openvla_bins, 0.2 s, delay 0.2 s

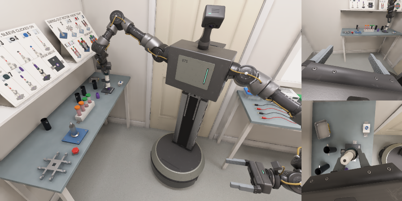R -384 -237 1335, -7 46 89, 100 -1 8, 35. L 326 290 627, -95 -3 30, 29 -40 87, 110. Base. Camera 828, 4 -79 -61

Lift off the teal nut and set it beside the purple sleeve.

129 128 128 131 59 75 59 128 128 128 128 128 128 255 128 128 128
